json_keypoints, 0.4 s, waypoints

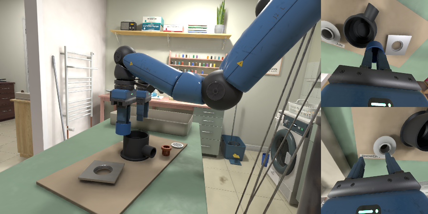R 560 -166 978, 0 0 -100, 0 100 0, 60. L 558 49 998, 0 1 -100, 0 100 1, 18. Base. Camera 311 608 1180, 21 -96 -18, -97 -22 7
{"right": {"points": [560.8, -166.1, 1098.5, 560.5, -206.2, 978.5, 560.5, -126.2, 978.4]}, "left": {"points": [558.4, 48.7, 1118.0, 558.3, 68.3, 998.1, 558.3, 30.3, 997.9]}, "base": [0.0, 0.0, 0.000]}

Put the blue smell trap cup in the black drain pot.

{"right": {"points": [560.4, -166.4, 1098.4, 560.4, -206.3, 978.4, 560.4, -126.3, 978.5]}, "left": {"points": [528.9, -2.7, 1079.3, 528.2, 18.0, 959.4, 528.2, -22.6, 959.2]}, "base": [-0.1, 0.0, 0.000]}
